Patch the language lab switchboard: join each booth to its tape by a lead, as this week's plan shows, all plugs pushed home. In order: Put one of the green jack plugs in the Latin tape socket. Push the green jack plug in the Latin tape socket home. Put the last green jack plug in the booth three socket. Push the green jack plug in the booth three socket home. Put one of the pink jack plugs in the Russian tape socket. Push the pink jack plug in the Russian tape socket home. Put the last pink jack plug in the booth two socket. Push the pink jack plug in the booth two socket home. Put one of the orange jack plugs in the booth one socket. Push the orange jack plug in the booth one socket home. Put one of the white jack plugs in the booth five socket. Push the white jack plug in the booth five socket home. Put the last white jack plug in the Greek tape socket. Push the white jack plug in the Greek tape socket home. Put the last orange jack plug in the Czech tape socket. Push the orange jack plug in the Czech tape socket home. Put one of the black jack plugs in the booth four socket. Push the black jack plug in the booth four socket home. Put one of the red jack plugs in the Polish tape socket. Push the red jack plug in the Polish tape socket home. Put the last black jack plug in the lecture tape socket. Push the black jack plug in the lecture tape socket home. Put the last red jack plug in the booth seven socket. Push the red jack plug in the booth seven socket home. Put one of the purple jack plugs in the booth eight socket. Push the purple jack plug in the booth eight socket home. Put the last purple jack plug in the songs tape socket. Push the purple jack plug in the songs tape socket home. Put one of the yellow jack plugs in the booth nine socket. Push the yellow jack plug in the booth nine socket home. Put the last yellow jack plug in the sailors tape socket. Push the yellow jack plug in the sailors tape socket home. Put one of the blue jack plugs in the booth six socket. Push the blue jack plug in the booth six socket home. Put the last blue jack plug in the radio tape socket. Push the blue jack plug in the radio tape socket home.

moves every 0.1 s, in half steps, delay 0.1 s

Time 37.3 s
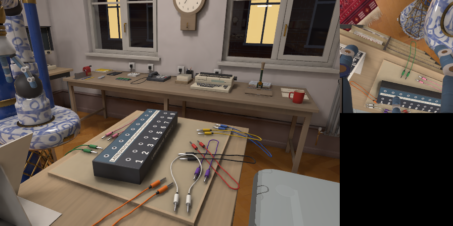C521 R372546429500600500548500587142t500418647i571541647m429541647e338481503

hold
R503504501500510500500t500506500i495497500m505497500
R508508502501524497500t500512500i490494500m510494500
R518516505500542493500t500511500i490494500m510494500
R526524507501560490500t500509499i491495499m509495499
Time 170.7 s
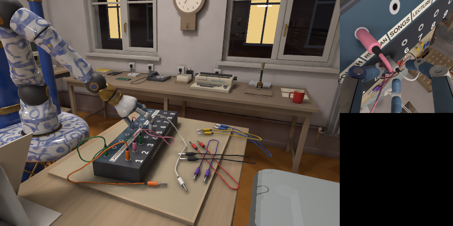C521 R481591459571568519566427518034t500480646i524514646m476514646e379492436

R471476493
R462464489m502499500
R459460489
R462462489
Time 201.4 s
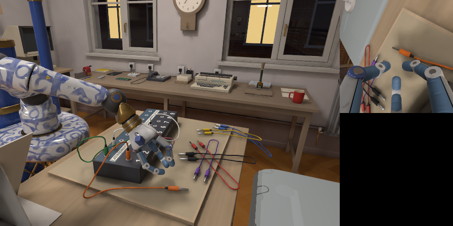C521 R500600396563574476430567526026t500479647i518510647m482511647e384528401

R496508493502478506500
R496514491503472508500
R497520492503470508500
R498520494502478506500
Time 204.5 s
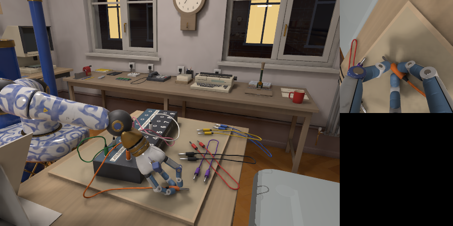C521 R506612388561579493422562509015t500479647i513504646m488504645e388545396

R500502500
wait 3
R500494500
R498484501
R497464502504502499500
R494448506508506497500
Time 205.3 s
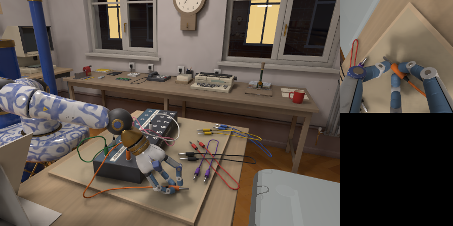C521 R506610388561579493422561509017t500479647i513506646m487506646e388543396

R489432509515514497500
R483420514522520497500
R480412520526522495500e470464506
R478410522528524496500e468466507
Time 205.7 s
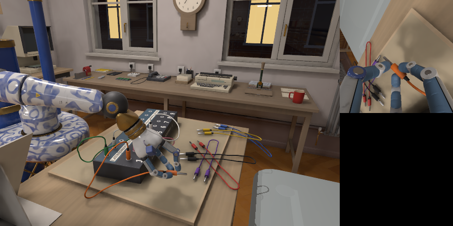C521 R504597390562578495424561523017t500479647i513506646m487506646e384537397

R479408519529526497500e471462510
R478410522531526496500e472462512
R473422525537530497500e469466511
R468436528542536498500
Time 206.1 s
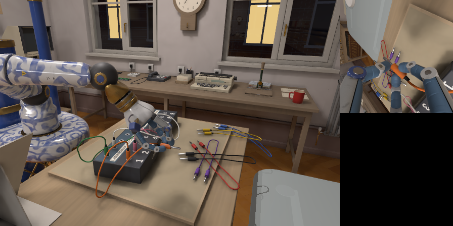C521 R499577395564577500433556549017t500479647i513506646m488506646e377528399

R464452533551542497500
R459466539558546497500
R454476543563550501500
R455478544567550503500
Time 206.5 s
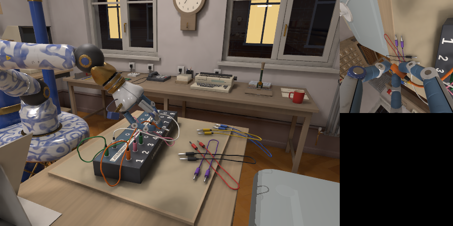C521 R490565404567573508460527587017t500479647i513506646m488507646e365519403

R454480543568550505500
R451482545568550505500
R445486551568548508500
R441492556569546510500
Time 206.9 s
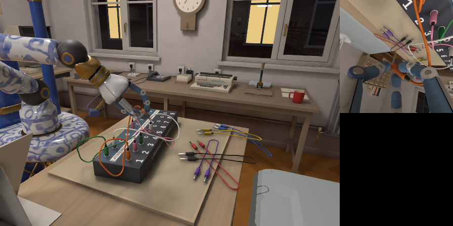C521 R479561414570569518496478598017t500479647i513506646m488507646e352513408

R436498562569544514500
R431502565570544516500
R429504566569542517500
R433510561566540516500
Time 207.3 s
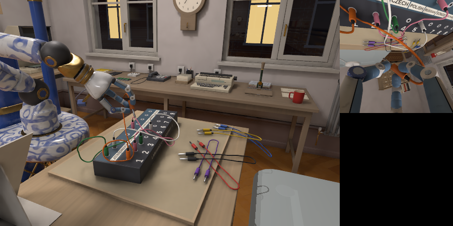C521 R465561428572564528531435569017t500479647i513506646m488507646e338510416

R448526549555532514500
R464544533542522513500
R484564516527512508500
R497576502515506504500
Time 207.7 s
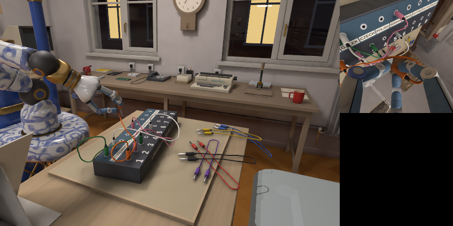C521 R456566437573560534549421536017t500479647i513506646m488507646e331511418

R503576498509504503500
R502566496
R501546497501502502500
R502524499
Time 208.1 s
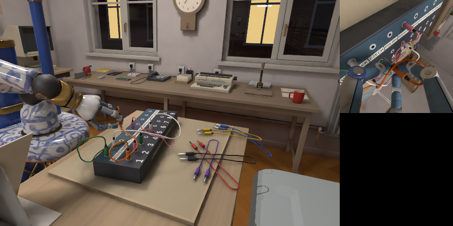C521 R456583437573558537552419527017t500479647i513506646m488507646e335517410

R500510500
hold
hold
hold
